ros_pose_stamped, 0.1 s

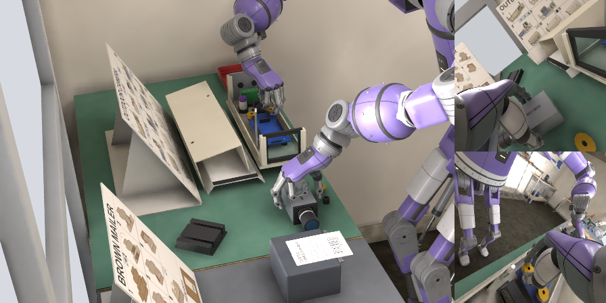R 454 -139 40, 0 0 -100, -42 91 0, 17, tips 14 30 124, 24 62 126, 6 62 125, -10 43 56. L 494 211 -6, 0 2 -100, -100 3 0, 71, tips 15 -4 125, 24 -89 126, 6 -90 125, -10 -40 66. Base. Camera 908 1471 959, -17 -83 -53, -97 24 -6
right_pose: {position: {x: 0.4545, y: -0.1391, z: 0.0397}, orientation: {x: 0.217, y: -0.976, z: 0.001, w: 0.000}}
right_gripper: {position: 0.0170}
right_thumb: {thumb_x: 0.0144, thumb_y: 0.0299, thumb_z: 0.1241}
right_index: {index_x: 0.0241, index_y: 0.0623, index_z: 0.1260}
right_middle: {middle_x: 0.0056, middle_y: 0.0616, middle_z: 0.1247}
right_ring: {ring_x: -0.0099, ring_y: 0.0427, ring_z: 0.0561}
left_pose: {position: {x: 0.4937, y: 0.2112, z: -0.0060}, orientation: {x: -0.697, y: 0.717, z: 0.006, w: 0.005}}
left_gripper: {position: 0.0706}
left_thumb: {thumb_x: 0.0147, thumb_y: -0.0039, thumb_z: 0.1247}
left_index: {index_x: 0.0237, index_y: -0.0892, index_z: 0.1256}
left_middle: {middle_x: 0.0064, middle_y: -0.0897, middle_z: 0.1254}
left_ring: {ring_x: -0.0098, ring_y: -0.0402, ring_z: 0.0657}
base: {forward: 0.0000, left: 0.0000, turn_left: 0.000}

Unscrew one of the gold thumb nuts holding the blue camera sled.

right_pose: {position: {x: 0.4535, y: -0.1393, z: 0.0406}, orientation: {x: 0.350, y: -0.937, z: 0.003, w: 0.000}}
right_gripper: {position: 0.0022}
right_thumb: {thumb_x: 0.0149, thumb_y: 0.0435, thumb_z: 0.1201}
right_index: {index_x: 0.0224, index_y: 0.0530, index_z: 0.1232}
right_middle: {middle_x: 0.0057, middle_y: 0.0557, middle_z: 0.1230}
right_ring: {ring_x: -0.0099, ring_y: 0.0426, ring_z: 0.0560}
left_pose: {position: {x: 0.4932, y: 0.2112, z: -0.0059}, orientation: {x: -0.697, y: 0.717, z: 0.006, w: 0.005}}
left_gripper: {position: 0.0705}
left_thumb: {thumb_x: 0.0148, thumb_y: -0.0040, thumb_z: 0.1247}
left_index: {index_x: 0.0237, index_y: -0.0895, index_z: 0.1256}
left_middle: {middle_x: 0.0064, middle_y: -0.0906, middle_z: 0.1254}
left_ring: {ring_x: -0.0097, ring_y: -0.0402, ring_z: 0.0658}
base: {forward: 0.0000, left: -0.0002, turn_left: 0.000}
